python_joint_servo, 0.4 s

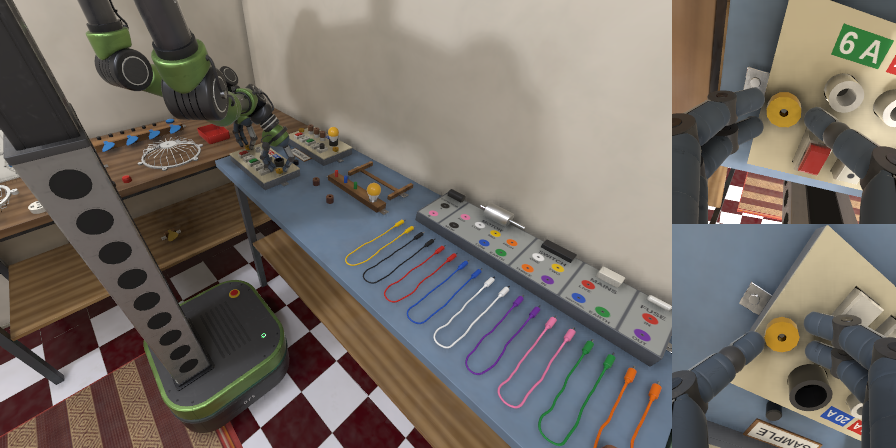R joints -47 10 66 -38 -83 -75, 418 43 858, -3 2 -100, -64 76 4, 29, tips 0 -23 145, 12 23 146, -12 23 146. L joints 21 -5 83 38 -86 75, 417 277 857, -1 3 -100, 19 -98 -3, 29, tips 0 24 145, 12 -22 147, -12 -22 147. Torso joints 827. Base. Camera -31 -824 1413, 48 59 -65, 77 -64 0
right.servo_j([-0.827, 0.168, 1.157, -0.668, -1.451, -1.317])
right.gripper.move(0.029)
right.move_thumb(0.000, -0.023, 0.145)
right.move_index(0.012, 0.023, 0.146)
right.move_middle(-0.012, 0.023, 0.146)
left.servo_j([0.358, -0.082, 1.448, 0.657, -1.504, 1.311])
left.gripper.move(0.029)
left.move_thumb(0.000, 0.024, 0.145)
left.move_index(0.012, -0.022, 0.147)
left.move_middle(-0.012, -0.022, 0.147)
torso.move(0.827)
base.move(0.000, 0.000, 0.000)

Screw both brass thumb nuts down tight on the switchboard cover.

right.servo_j([-0.761, 0.022, 1.323, -0.507, -0.861, -2.251])
right.gripper.move(0.028)
right.move_index(0.012, 0.022, 0.146)
left.servo_j([0.285, -0.214, 1.558, 0.526, -0.874, 2.207])
left.gripper.move(0.028)
left.move_thumb(0.000, 0.023, 0.145)
left.move_index(0.012, -0.022, 0.146)
left.move_middle(-0.012, -0.022, 0.146)
